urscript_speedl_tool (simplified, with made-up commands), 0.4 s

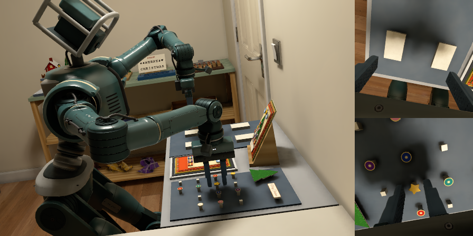R 35 510 991, 0 100 2, -100 0 0, 31. L -11 413 1408, -1 100 0, 0 0 -100, 110. Base. Camera 535, -4 30 95, 99 15 0

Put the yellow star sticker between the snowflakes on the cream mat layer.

right: speedl(in_tool([0.000, 0.000, 0.000, 0.00, 0.00, 0.00]), a=5)
right: rq_move(224)
left: speedl(in_tool([0.000, 0.000, 0.000, 0.00, 0.00, 0.00]), a=5)
left: rq_move(1)
set_base([0.000, 0.000, 0.000])
